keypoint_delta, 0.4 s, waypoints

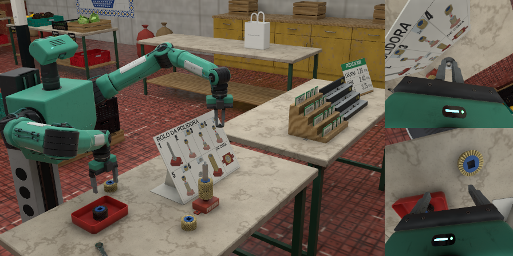R -386 849 1549, 1 100 0, 64 0 77, 98. L 99 652 1719, 0 100 0, 100 0 0, 16. Base. Camera 919, -1 36 93, 100 3 0

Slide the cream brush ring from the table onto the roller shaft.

R499500584504500496494500504 L500500501485499499516499499 B500500500
